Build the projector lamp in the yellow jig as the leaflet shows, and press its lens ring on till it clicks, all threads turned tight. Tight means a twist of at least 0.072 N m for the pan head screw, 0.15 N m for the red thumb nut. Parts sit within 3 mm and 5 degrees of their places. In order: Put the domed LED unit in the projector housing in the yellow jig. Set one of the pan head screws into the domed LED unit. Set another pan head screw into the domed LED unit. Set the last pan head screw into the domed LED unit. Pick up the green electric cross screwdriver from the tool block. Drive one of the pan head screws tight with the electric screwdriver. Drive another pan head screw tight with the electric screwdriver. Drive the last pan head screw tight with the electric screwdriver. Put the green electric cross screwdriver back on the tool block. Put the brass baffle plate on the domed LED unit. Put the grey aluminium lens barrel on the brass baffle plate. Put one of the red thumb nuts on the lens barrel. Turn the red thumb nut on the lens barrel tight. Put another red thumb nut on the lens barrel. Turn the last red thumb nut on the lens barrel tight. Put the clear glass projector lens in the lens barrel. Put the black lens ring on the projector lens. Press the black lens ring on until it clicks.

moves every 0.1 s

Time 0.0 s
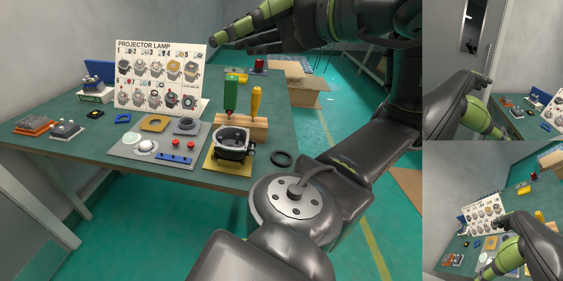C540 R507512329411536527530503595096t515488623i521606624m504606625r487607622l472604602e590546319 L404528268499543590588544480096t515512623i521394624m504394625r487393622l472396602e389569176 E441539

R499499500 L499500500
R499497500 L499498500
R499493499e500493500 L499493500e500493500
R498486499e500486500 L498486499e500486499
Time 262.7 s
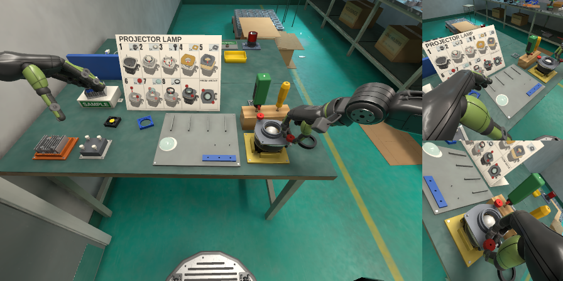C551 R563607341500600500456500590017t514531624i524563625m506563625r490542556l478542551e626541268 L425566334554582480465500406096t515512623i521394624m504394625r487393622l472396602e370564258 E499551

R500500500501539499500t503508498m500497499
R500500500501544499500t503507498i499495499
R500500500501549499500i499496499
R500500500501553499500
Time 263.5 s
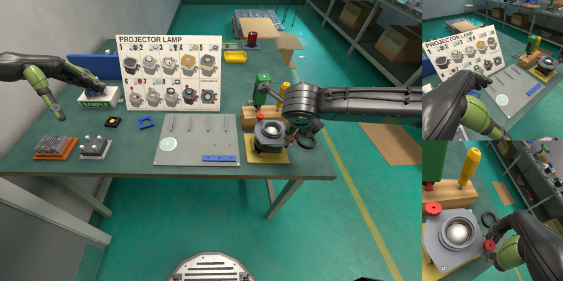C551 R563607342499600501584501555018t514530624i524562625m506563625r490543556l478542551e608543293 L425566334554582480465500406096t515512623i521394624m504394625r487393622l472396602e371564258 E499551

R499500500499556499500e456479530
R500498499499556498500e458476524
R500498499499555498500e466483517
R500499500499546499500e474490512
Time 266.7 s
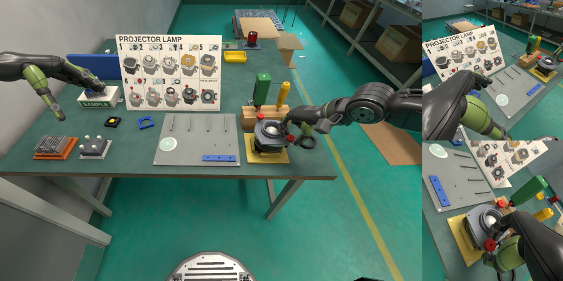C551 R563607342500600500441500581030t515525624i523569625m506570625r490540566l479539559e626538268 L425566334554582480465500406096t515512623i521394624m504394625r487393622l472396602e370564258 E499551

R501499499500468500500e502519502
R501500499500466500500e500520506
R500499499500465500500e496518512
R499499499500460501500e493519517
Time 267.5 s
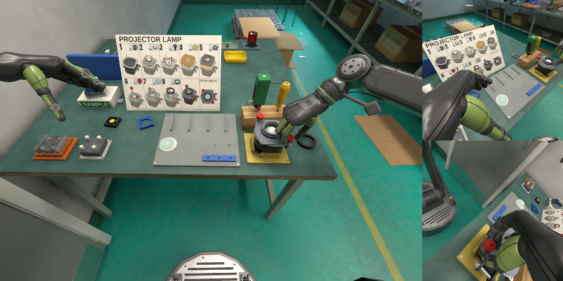C551 R563607342499600501405499468030t515525624i523569625m506570625r490540566l479539559e617551284 L425566334554582480465500406096t515512623i521394624m504394625r487393622l472396602e370564258 E499551

R500499499500456500500
R501499499500469500500
R501499499500485499500
hold
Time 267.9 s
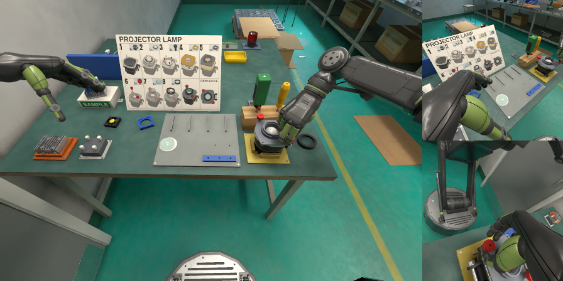C551 R563607341500600501424500435030t515525624i523569625m506570625r490540566l479539559e609552293 L426566333554582480465500406096t515512623i521394624m504394625r487393622l472396602e371564257 E499551

hold
hold
R500500499500501500500t500505500i500496500m500496500
R500500499500503500500
R501499499500506500500m500496500
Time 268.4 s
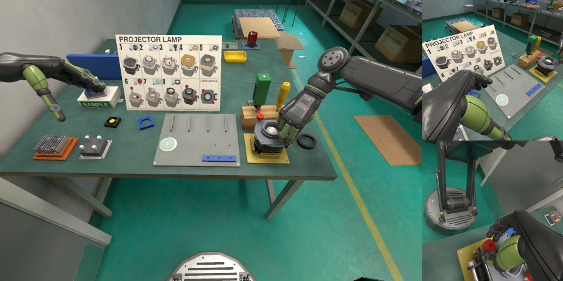C551 R563607342500600501422500437024t515527624i523567625m506567625r490540566l479539559e609552293 L425566333554582480465500406096t515512623i521394624m504394625r487393622l472396602e370564258 E499551

R501499498500511500500t500499500i500496500m500496500e508497494
R501499498500522500500t500503499i500501500m500499500
R500499499501534500500t501508498i500499499m500499499r500500498l500501498
R501500499501545500500t501512497i500498499m500497498r500500497l501500497e527497468 Le500500501
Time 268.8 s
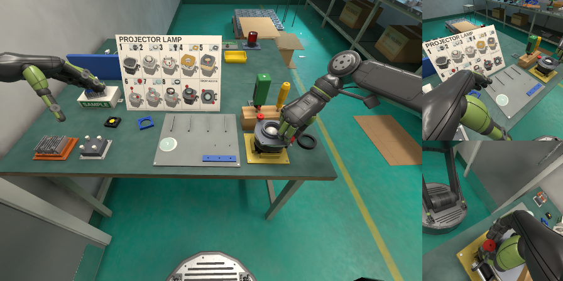C551 R563607342500600501407501464021t515529624i523565625m506564625r490540566l479539559e615551287 L425566333554582480465500406096t515512623i521394624m504394625r487393622l472396602e370564257 E499551

R501500498501552500500l501500497
R500499498501552500500i499497500r500500497l501501497
R499499498501548500500i499496499m500496499r500500497l501500497e517490470
R499499498501544500500l500500498
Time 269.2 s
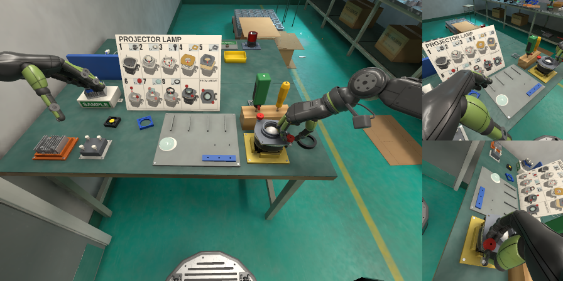C551 R563607342501600501407500537018t514531624i523564625m506564624r490540562l479540555e624548272 L425565333554582480465500406096t515512623i521394624m504394625r487393622l472396602e370564258 E499551

R499499499501540500500t503509498r500500497l500500498
R500499499501537500500l500501498
R500499499501535500500
R499499499500536500500r500501498l500501498
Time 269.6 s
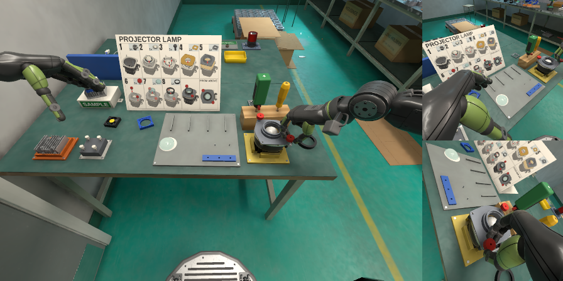C551 R563607341500600501440500580018t514531624i523564624m506564624r490540559l479540553e627546267 L425566334554582480465500406096t515512623i521394624m504394625r487393622l472396602e370564258 E499551

R499499500501536500500
R500499500501537500500
R500499500501542499500r500501499l500501499
R500499501501548499500
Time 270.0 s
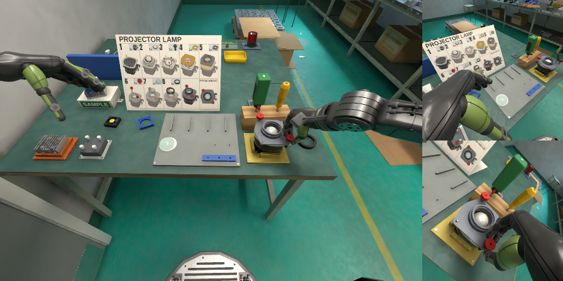C551 R563607341500600500493500600018t514531624i523564624m506564624r490541557l479541551e625546271 L425565334554582480465500406096t515512623i521394624m504394625r487393622l472396602e370564258 E499551

R499499501501552499500
R499498501501556500500r499501499
R500498501500558499500e462499547
R500498501500558499500e460497543
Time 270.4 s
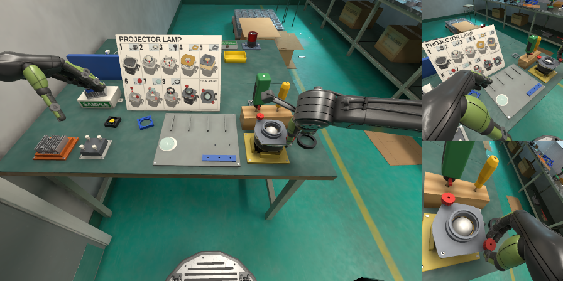C551 R562607341499600500566501575018t514531624i523564624m506564624r490542556l478542551e614546288 L425565334554582480465500406096t515512623i521394624m504394625r487393622l472396602e370564258 E499551

R499498500500558499500e457485538
R499499500499558499500e455471532
R500498500499558498500e455467526
R501497500499558498500t505509498r500501500e460477520
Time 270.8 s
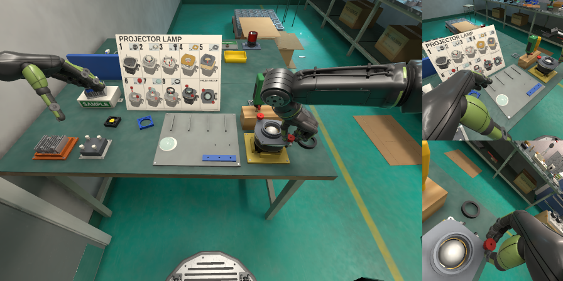C551 R562607341499600500600501500018t513531624i523564624m506564625r490542556l478542551e596537301 L426565334554582480465500406096t515512623i521394624m504394625r487393622l472396602e371564258 E499551

R501497499500548499500e472485512
R501498499500532500500
R500498498499520500500e481483504
R501499498499517500500e472469503
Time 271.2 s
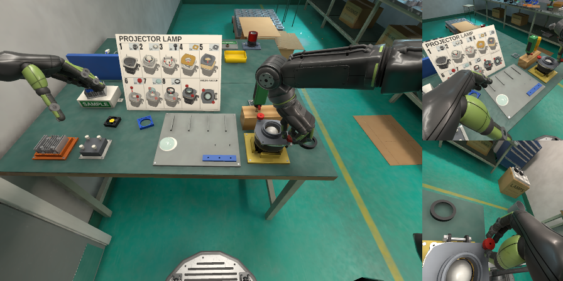C551 R562607341499600499586501449018t513532624i524565625m506563624r490543556l478542551e587531305 L426565333554582480465500406096t515512623i521394624m504394625r487393622l472396602e370563258 E499551

R502498500500513499500e476473501
R502498500501506500500t507509498i499494499
hold
hold
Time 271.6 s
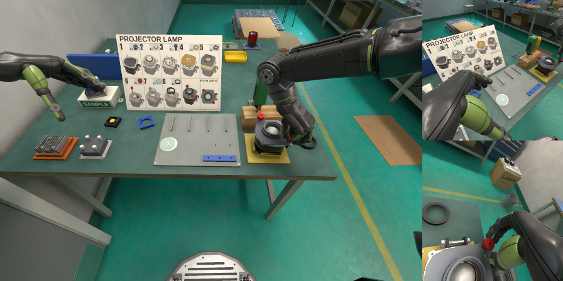C551 R562607341499600500579501439018t513531624i524565625m506563624r490543556l478542551e582524305 L426566333554582480465500406096t515512623i521394624m504394625r487393622l472396602e371564258 E499551

hold
Ri499495499
Rt502504499i499498500m500499500
R501498499500498500500t499500500i500501500m500501500
R501499499500491500500t499497500i500502500m500502500
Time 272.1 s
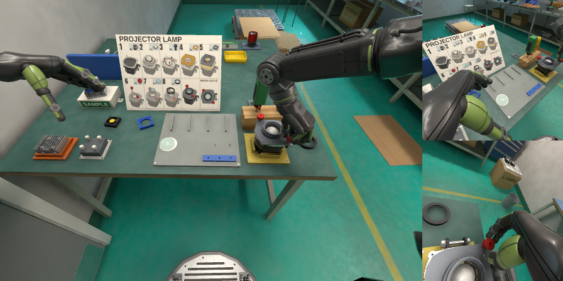C551 R562607341499600500580501440019t515530624i524565626m506564625r490543556l478542551e581524305 L426566333554582480465500406096t515512623i521394624m504394625r487393622l472396602e371564257 E499551

R501499499500483500500t499496500i500504500m500504500
R501499499500471500500e507497496
R501499499500460500500t500497500i500501500r500499501l500499501e519503493
R501500499500452501500t501497500i500501500m500501500r500498504e530509489
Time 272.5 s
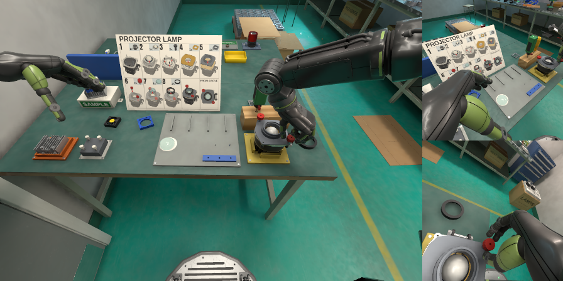C551 R562607341500600500597500477027t514526624i524569626m506568625r490543556l478541551e586523303 L426566333554582480465500406096t515512623i521394624m504394625r487393622l472396602e371564257 E499551

R502500499500447501500m500501500r500499503l500499504e538514485
R502500499501445500500r500499507e540515481
R501499499501445500500r500499505l501499506e544517475
R500499499500444500500m500501500r500499505e545519469
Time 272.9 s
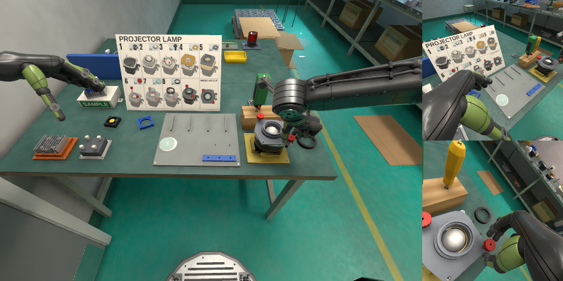C551 R562607341500600500584500554030t515524624i524569626m506569625r490541563l478540555e603529294 L426565333554582480465500406096t515512623i521394624m504394625r487393622l472396602e370564258 E499551

R501499500500444500500r500500502l501499504
R502500499500445500500r500500502l500500502e542520458
R502500499500447500500
R502500499500452501500
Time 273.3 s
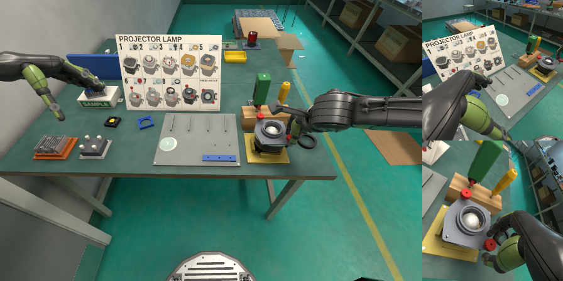C551 R563607341501600500518500598030t515524624i524569626m506569625r490540566l478539559e620537278 L425565334554582480465500406096t515512623i521394624m504394625r487393622l472396602e370564258 E499551

R501499499500456501500
R501499500500459501500
R501500500500462501500e508509486
R501499500500469501500
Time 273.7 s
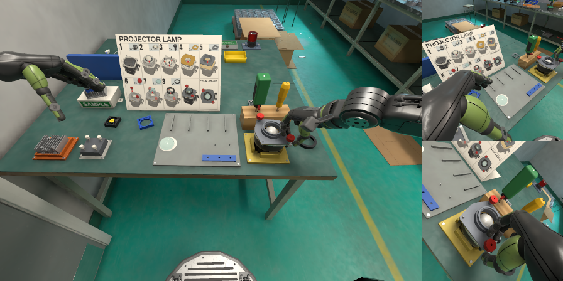C551 R563607341500600501458500591030t515524624i524569626m506569625r490540566l478539559e626540268 L425565334554582480465500406096t515512623i521394624m504394625r487393622l472396602e370564258 E499551

R501499500500483500500
hold
R500499499500499500500
hold
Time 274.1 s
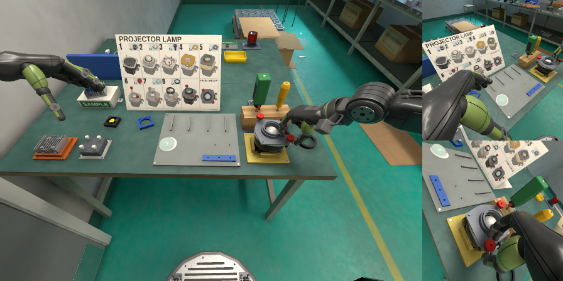C551 R563607342500600501445499583030t515524624i524569626m506569625r490540566l478539559e626541267 L425565334554582480465500406096t515512623i521394624m504394625r487393622l472396602e370564258 E499551

hold
R501500499501501500500t500505500i500495500m500496500
R501500499501502500500
R501499499501503500500i500494500m500496500
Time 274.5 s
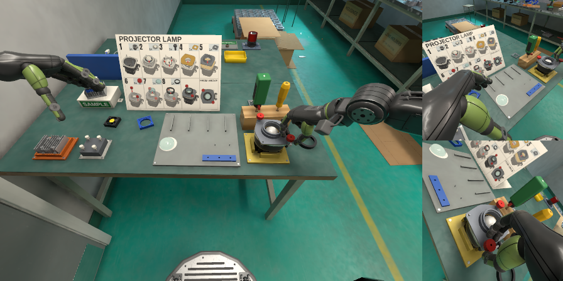C551 R563607342500600502446499584024t515528624i524566626m506566625r490540566l478539559e627541267 L425565334554582480465500406096t515512623i521394624m504394625r487393622l472396602e370564258 E499551

R501499499501506500500t500504500i500495500m500496500
R501499499500514500500t500502500i500499500m500498500
R500500499500522500500t500507498i499496499m500498499r500500499l501500499
R500500499500531500500t501514495i498493497m500495497r500500497l501500497
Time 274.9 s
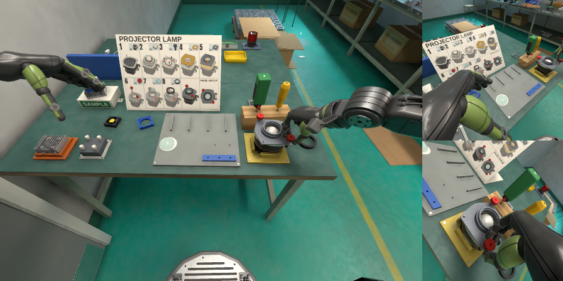C551 R563607342500600502463499593019t515530624i524563626m506564625r490540566l479539559e626542268 L425565334554582480465500406096t515512623i521394624m504394625r487393622l472396602e370564258 E499551

R500499500500539500500t503519493i498490496m499492496
R500499500500546500500r500500497e484495529
R500498500500550500500t506519494i498489497m499490497r500500497l500500498
R500498500501552500500t507520494l501500498e469491542
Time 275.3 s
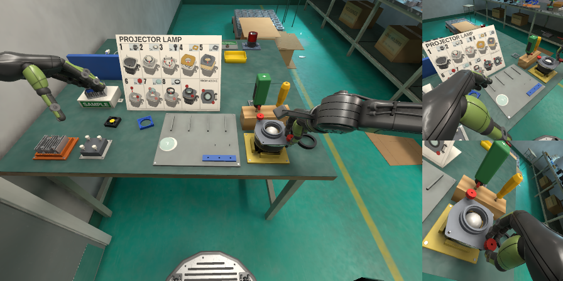C551 R563608341500600500526500597017t511532623i524562625m506564624r490540562l479539556e620540279 L425566334554582480465500406096t515512623i521394624m504394625r487393622l472396602e370564258 E499551

R501498500501551500500r500500497l501501498
R501498499500546500500t509521493m500490496r500500497l500501498
R501498499500541500500e471497528
R501498499500534500500t511521493r500501497l500500498
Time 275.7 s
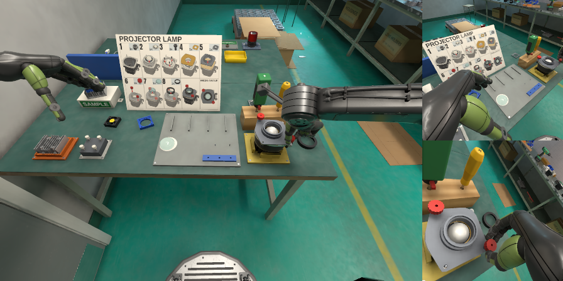C551 R562607341500600501580500559017t510531624i524561625m506564625r490540559l479540553e608539293 L426566333554582480465500406096t515512623i521394624m504394625r487393622l472396602e371564258 E499551

R502498499500526500500
R502499498499515500500m499488495l500501498
R502498497500506500500
Ri498492497r500501499
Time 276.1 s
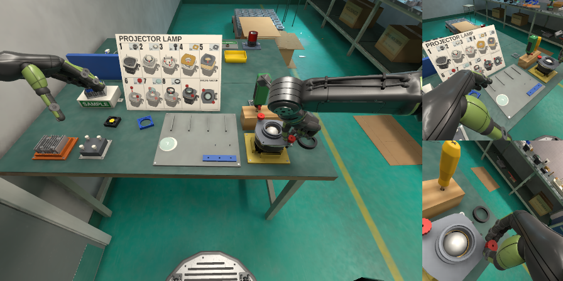C551 R562607342500600501593500538014t518533624i523559625m506565625r490541557l478541551e603539297 L426565333554582480465500406096t515512623i521394624m504394625r487393622l472396602e371563257 E499551

Rt501518493m500487494
R502499497499501500500
R502499497499508500500r499502499
R502498497499515500500
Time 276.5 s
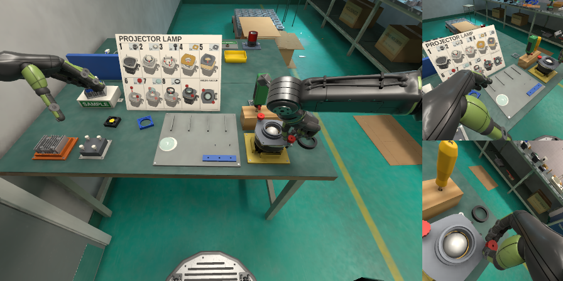C551 R562607341500600501594500533014t518533623i523558625m507565625r490542556l478541551e602539297 L426565333554582480465500406096t515512623i521394624m504394625r487393622l472396602e370563257 E499551

R502498498500517500500e489495507
R502499498500515500500t501518494i499495498e489490506
R501498497500510500500t500518494i500495498m499485494
Rt498514496i500498500m499486495
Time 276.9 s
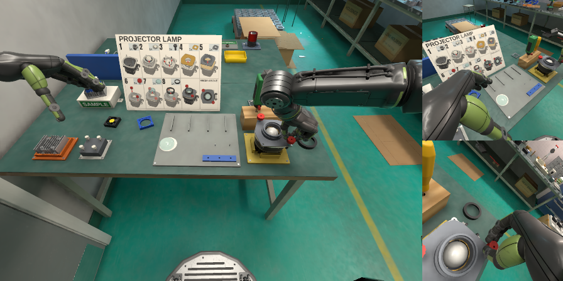C551 R562607341500600501599499513010t519536623i523556623m507565625r490543556l478541551e598537300 L425566333554582480465500406096t515512623i521394624m504394625r487393622l472396602e370563257 E499551

Rt498516494i500497499m499485494
Rt498515494i500498499
Rt497513496i500498500m499488496
Rt498508498i500500501m499491497
Rt499503499m500497499
Rt501499500i500501500m500501500
Rt500497499i500503499m500503499
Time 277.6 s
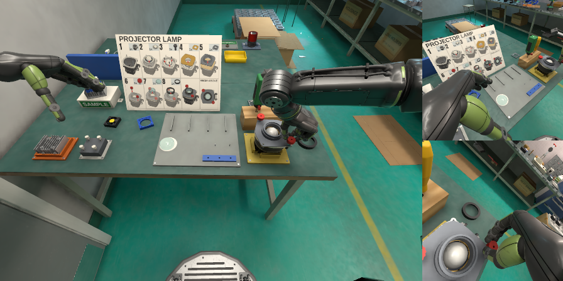C551 R562607341501600501599499512012t518534624i523556624m507566626r490543556l478541551e598537300 L425566333554582480465500406096t515512623i521394624m504394625r487393622l472396602e370563257 E499551

Rt500496499i500505499m500504499
Rt498491500i500512500m500506499r500498504l500500503
Rt497490501i500513501m500503500r500499503l500499503
Rt497493501i500512501m499500500r500498507l501498506
